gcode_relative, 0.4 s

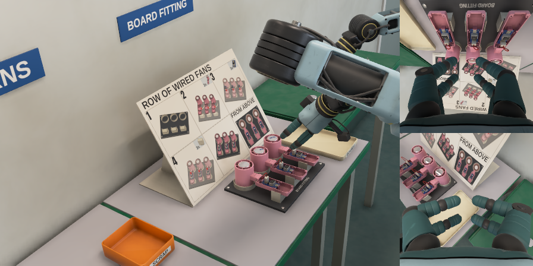R 452 -247 168, 54 46 -71, 65 -76 0, 16, tips 19 -16 109, 19 16 109, -19 16 109, -19 -16 109. L 406 -5 142, 60 -15 -78, 16 98 -7, 31, tips 18 24 131, 19 -23 131, -19 -23 131, -19 23 131. Base. Camera 63 960 752, 47 -72 -50, -86 -51 -8

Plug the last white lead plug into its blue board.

T1 G91 G1 X-0.1 Y-0.4 Z-0.1 A0.0 B0.0 C0.0 S15.5
T2 G91 G1 X-2.1 Y16.7 Z15.3 A0.0 B0.0 C0.0 S30.7
